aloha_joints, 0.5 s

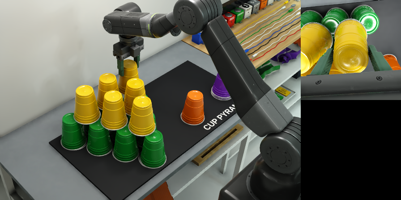R joints -3 58 51 0 71 3, 729 -27 237, 0 0 -100, 0 -100 0, 66. Torso joints 533. Base. Camera -198 806 1143, 53 -55 -65, -70 -71 2
[-0.057, 1.012, 0.882, 0.001, 1.244, 0.055, 0.60, 0.533, 0.000, 0.000, 0.000]

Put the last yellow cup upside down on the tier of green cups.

[-0.056, 1.025, 0.889, 0.001, 1.227, 0.054, 0.79, 0.533, 0.000, 0.000, 0.000]
